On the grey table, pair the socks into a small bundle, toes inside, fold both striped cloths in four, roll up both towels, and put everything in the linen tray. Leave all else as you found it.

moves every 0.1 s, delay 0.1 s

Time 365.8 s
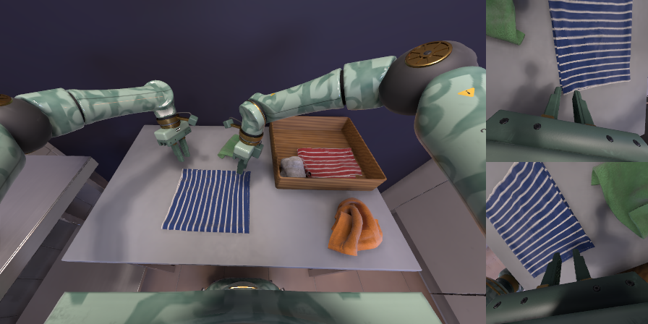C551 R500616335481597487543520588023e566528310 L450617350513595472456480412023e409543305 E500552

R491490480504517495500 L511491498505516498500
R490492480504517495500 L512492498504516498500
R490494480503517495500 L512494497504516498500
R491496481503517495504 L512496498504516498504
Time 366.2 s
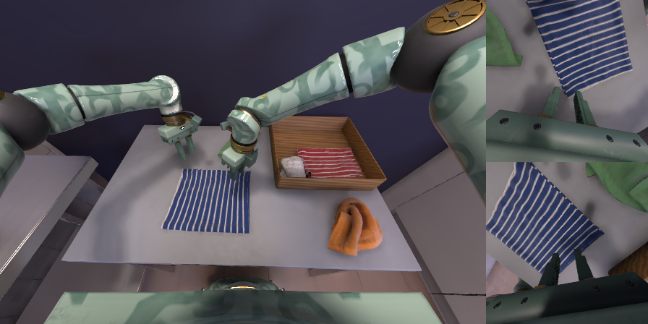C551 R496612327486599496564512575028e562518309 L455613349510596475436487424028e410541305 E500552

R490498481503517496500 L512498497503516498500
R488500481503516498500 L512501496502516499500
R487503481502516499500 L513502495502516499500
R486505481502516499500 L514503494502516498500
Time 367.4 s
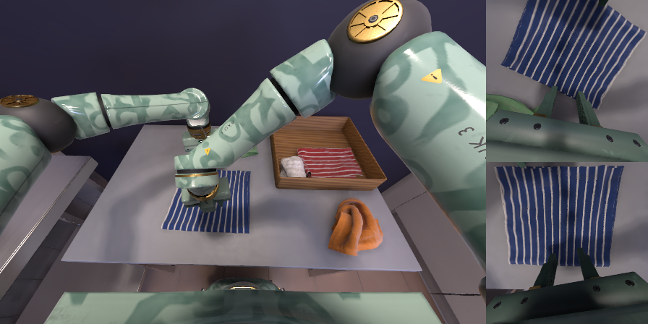C551 R478617303497599512599501516039e537518304 L472618342501598482401498483037e417545308 E500552

R488505487503515499500e488517499 L510505494502516498500
R490504489502515499500e490516499 L508503496501515498500
R494502493501509500500e493510499 L505501497501509499500
R498500498501503500500e498505500 L502500499
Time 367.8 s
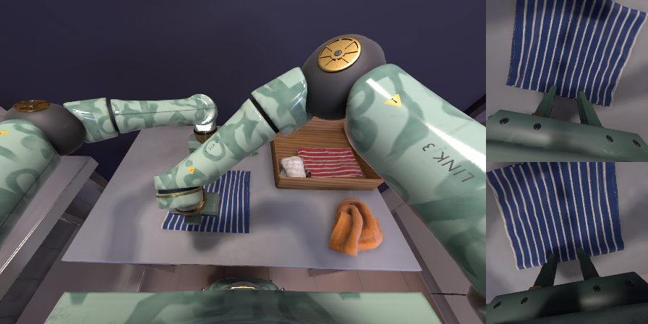C551 R473620298501599515600500494039e532525304 L476620340499599484400500506040e419547308 E500552

Re500500500
L500500500500500500500
R501500499
hold
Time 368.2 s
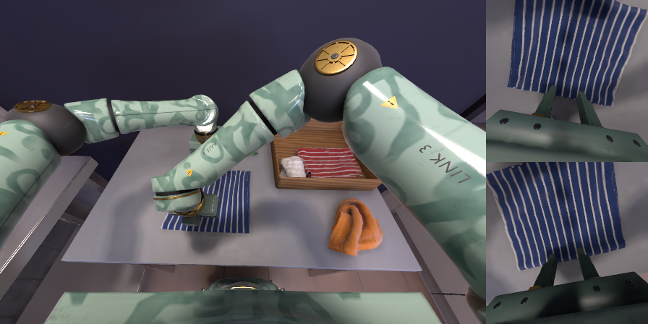C551 R473620298501599516600500493039e531526304 L476620340499599484400500507040e419548308 E500552

R500501500 L500500499
R499505500 L500504499
R499509499e500513502 L500509499
R499513499e503520504 L501513499
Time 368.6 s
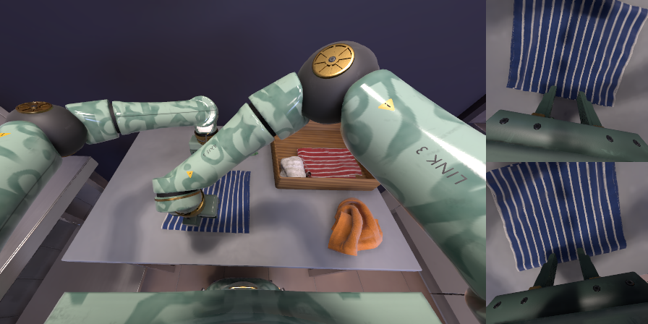C551 R473621298501599516600500494039e531526304 L476621340499599484400500507040e419548308 E500552

R499516499e504524504 L501515499
R499517499e504524503 L501517499
R499517499e503523502 L501516499
R499515499e502521501 L502515499
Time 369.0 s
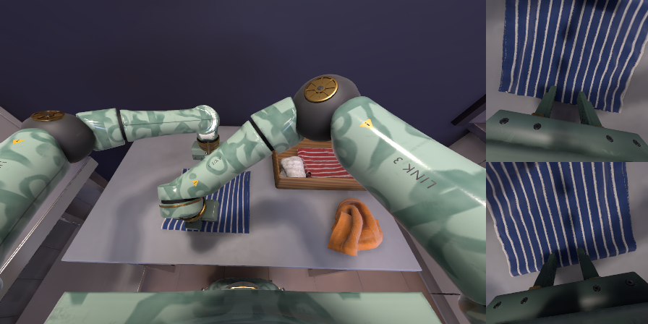C551 R472628298501599516600500493039e532536305 L476628340499599484400500506040e420552308 E500552

R499513499e501517500 L501513500
R499510499e502513500 L501510500
R500507499e502511500 L500506499
L500503499
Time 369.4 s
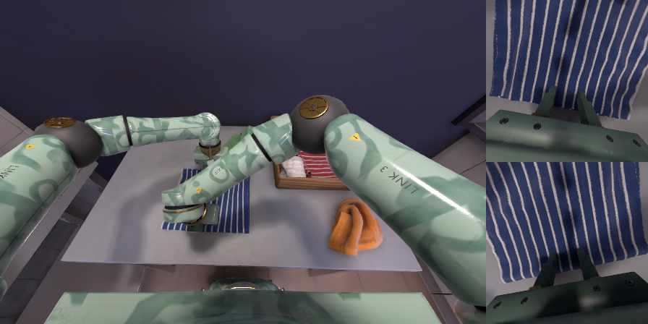C551 R472633297501599516600500493039e533543305 L477633340499599484400500506040e422555307 E500552

hold
R500501500
R500501500500500500495 L500501499500500500494
hold
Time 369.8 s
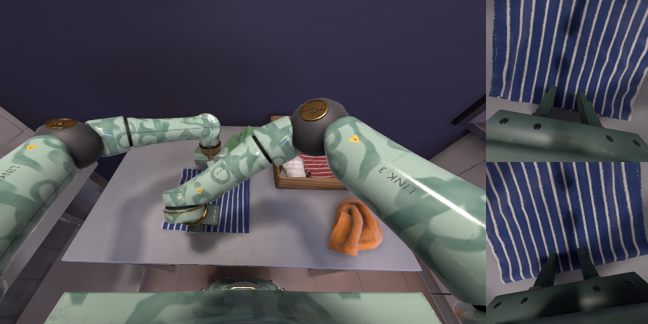C551 R472634298501599516600500493037e533545305 L477633340499599485400500506039e422556307 E500552

hold
hold
R500501500500500499494 L500501500499500500494
hold
hold
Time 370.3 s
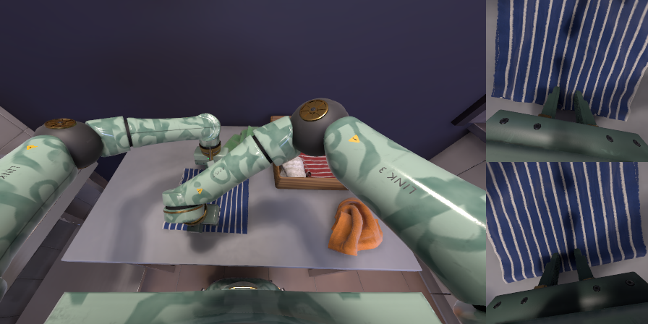C551 R472634298501599516600500493028e533545305 L477633340499599484400500507028e422556308 E500552

hold
R501501500500500500494 L500501500500500500494
hold
hold
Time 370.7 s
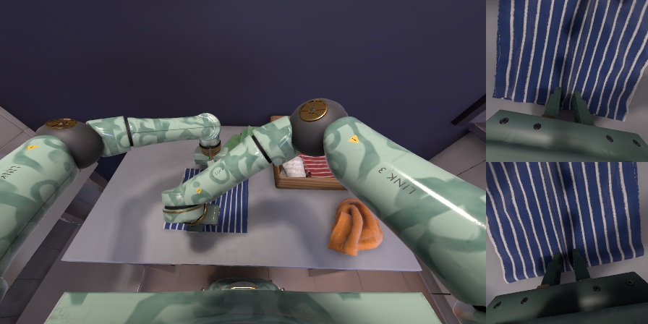C551 R472634298501599516600500493022e533545305 L477633340499599484400501507023e422556308 E500552

hold
R501501499500500500494 L500501499500500501494
hold
L500501499500500500500
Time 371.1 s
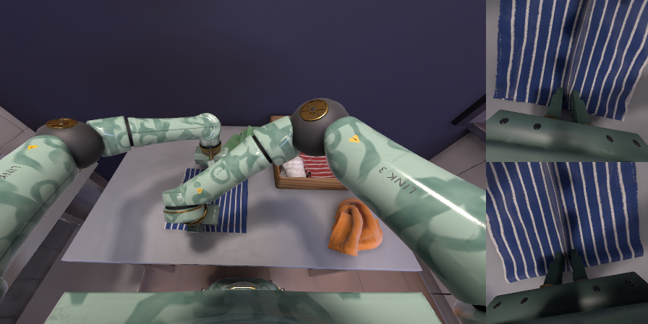C551 R472634298501599516600500493016e533545305 L477633340499599484400500507017e422556308 E500552

R500501500
R500501500500500499495 L500501500500500500494
hold
hold
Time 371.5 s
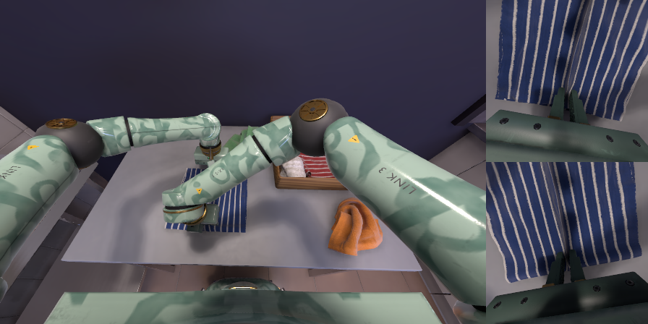C551 R472634298501599516600500493011e533545305 L477633340499599484400500507011e422556308 E500552

hold
R501501499500500500496 L500501499500500500497
L500501499500500500497
hold
hold
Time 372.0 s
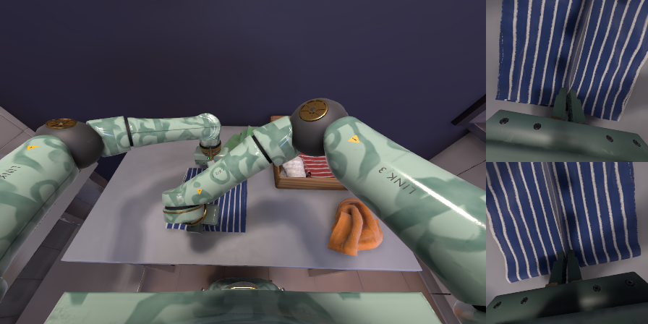C551 R472634298501599516600500493005e533545305 L477633340499599484400500507006e422556307 E500552

R500501500500499500495 L499501500500500500495
hold
hold
L500501500
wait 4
R500497499 L500496500
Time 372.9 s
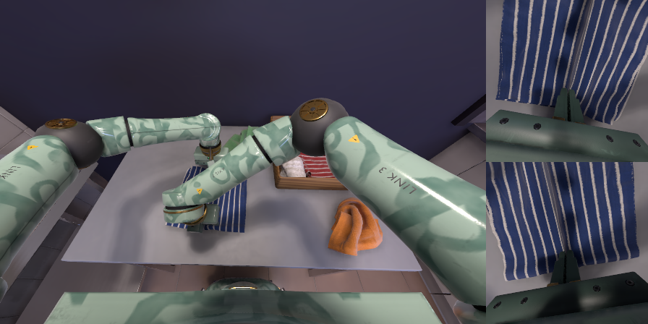C551 R472634298501599516600500494002e533545305 L477633340499599484400500507002e422556308 E500552

R500492499e504500501 L500492500
R500487500e507501502 L500488500
R501485500 L500485499
R501484499 L500484499
